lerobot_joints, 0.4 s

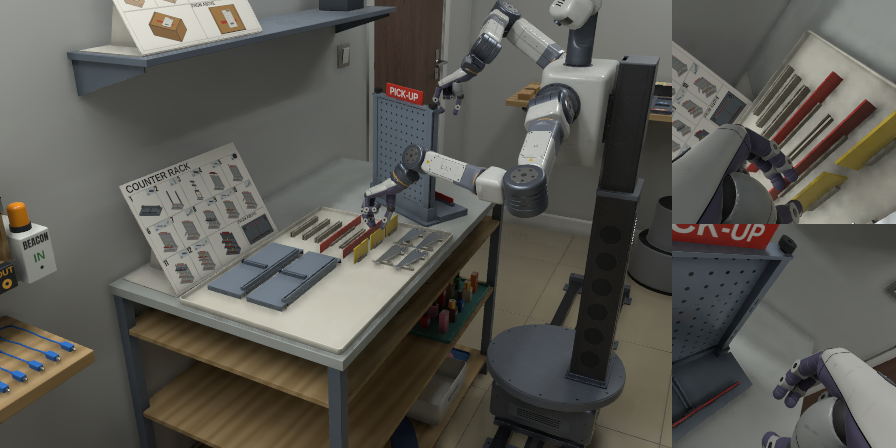R joints 122 14 -94 119 84 -90 108, 417 33 296, 0 0 -100, 100 -7 0, 32, tips 15 23 124, 23 71 125, 6 70 125, -10 40 66, -21 39 60. L joints -23 70 16 119 43 -63 23, 453 476 70, 0 26 -97, -100 2 0, 16, tips 15 -31 124, 24 -62 126, 6 -62 125, -10 -40 66, -21 -39 60. Torso joints 666. Base. Camera -249 1969 791, 45 -80 -40, -88 -48 -2
{"right_j1.pos": 122.1, "right_j2.pos": 14.0, "right_j3.pos": -94.3, "right_j4.pos": 119.0, "right_j5.pos": 83.9, "right_j6.pos": -89.9, "right_j7.pos": 108.4, "right_grip.pos": 33, "right_thumb_x.pos": 14.9, "right_thumb_y.pos": 23.5, "right_thumb_z.pos": 124.1, "right_index_x.pos": 23.5, "right_index_y.pos": 70.6, "right_index_z.pos": 125.1, "right_middle_x.pos": 5.9, "right_middle_y.pos": 70.4, "right_middle_z.pos": 125.1, "right_ring_x.pos": -9.7, "right_ring_y.pos": 40.2, "right_ring_z.pos": 65.6, "right_little_x.pos": -21.3, "right_little_y.pos": 39.3, "right_little_z.pos": 59.8, "left_j1.pos": -23.0, "left_j2.pos": 70.3, "left_j3.pos": 16.0, "left_j4.pos": 119.3, "left_j5.pos": 42.9, "left_j6.pos": -62.6, "left_j7.pos": 22.6, "left_grip.pos": 17, "left_thumb_x.pos": 14.7, "left_thumb_y.pos": -31.3, "left_thumb_z.pos": 124.2, "left_index_x.pos": 23.9, "left_index_y.pos": -62.3, "left_index_z.pos": 125.6, "left_middle_x.pos": 6.1, "left_middle_y.pos": -62.4, "left_middle_z.pos": 125.2, "left_ring_x.pos": -9.8, "left_ring_y.pos": -40.0, "left_ring_z.pos": 65.8, "left_little_x.pos": -21.5, "left_little_y.pos": -39.0, "left_little_z.pos": 59.6, "t1.pos": 666.4, "forward.pos": 0.0, "left.pos": 0.0, "turn_left.pos": 0.0}

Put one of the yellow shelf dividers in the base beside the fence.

{"right_j1.pos": 122.1, "right_j2.pos": 14.0, "right_j3.pos": -94.3, "right_j4.pos": 119.0, "right_j5.pos": 83.9, "right_j6.pos": -89.9, "right_j7.pos": 108.5, "right_grip.pos": 34, "right_thumb_x.pos": 14.8, "right_thumb_y.pos": 23.6, "right_thumb_z.pos": 124.1, "right_index_x.pos": 23.5, "right_index_y.pos": 70.5, "right_index_z.pos": 125.1, "right_middle_x.pos": 5.7, "right_middle_y.pos": 70.3, "right_middle_z.pos": 125.2, "right_ring_x.pos": -9.7, "right_ring_y.pos": 40.2, "right_ring_z.pos": 65.7, "right_little_x.pos": -21.1, "right_little_y.pos": 39.3, "right_little_z.pos": 59.9, "left_j1.pos": -21.9, "left_j2.pos": 69.0, "left_j3.pos": 12.1, "left_j4.pos": 117.9, "left_j5.pos": 40.0, "left_j6.pos": -60.3, "left_j7.pos": 23.2, "left_grip.pos": 17, "left_thumb_x.pos": 14.9, "left_thumb_y.pos": -31.2, "left_thumb_z.pos": 124.2, "left_index_x.pos": 23.9, "left_index_y.pos": -62.3, "left_index_z.pos": 125.6, "left_middle_x.pos": 6.1, "left_middle_y.pos": -62.5, "left_middle_z.pos": 125.2, "left_ring_x.pos": -9.8, "left_ring_y.pos": -40.1, "left_ring_z.pos": 65.4, "left_little_x.pos": -21.2, "left_little_y.pos": -39.0, "left_little_z.pos": 59.2, "t1.pos": 666.4, "forward.pos": 0.0, "left.pos": 0.0, "turn_left.pos": 0.0}
